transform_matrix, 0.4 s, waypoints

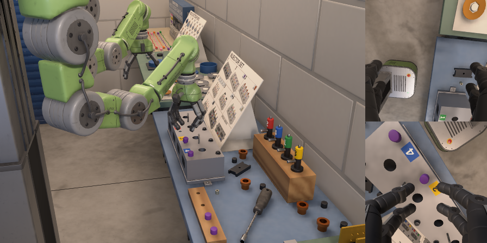R 400 137 144, 0 1 -100, -84 54 1, 33, tips 18 -24 146, 18 24 147, -18 24 146, -18 -25 147. L 295 570 200, 0 0 -100, 100 9 0, 126, tips 18 74 147, 18 -74 147, -18 -74 147, -18 74 147. Base. Camera 185 -1029 682, 16 90 -41, 98 -18 -2
right matrix: -0.544 -0.839 -0.002 0.400 -0.839 0.544 0.006 0.137 -0.004 0.006 -1.000 0.144; gripper: 0.033; thumb: 0.018 -0.024 0.146; index: 0.018 0.024 0.147; middle: -0.018 0.024 0.146; ring: -0.018 -0.025 0.147
left matrix: -0.086 0.996 0.002 0.295 0.996 0.086 -0.001 0.570 -0.001 0.002 -1.000 0.200; gripper: 0.126; thumb: 0.018 0.074 0.147; index: 0.018 -0.074 0.147; middle: -0.018 -0.074 0.147; ring: -0.018 0.074 0.147
base: 0.000 0.000 0.000

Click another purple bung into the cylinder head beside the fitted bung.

right matrix: -0.074 -0.997 -0.008 0.391 -0.997 0.074 0.000 0.139 0.000 0.008 -1.000 0.143; thumb: 0.018 -0.025 0.146; ring: -0.018 -0.024 0.147
left matrix: -0.086 0.996 0.002 0.295 0.996 0.086 0.000 0.570 0.000 0.002 -1.000 0.200
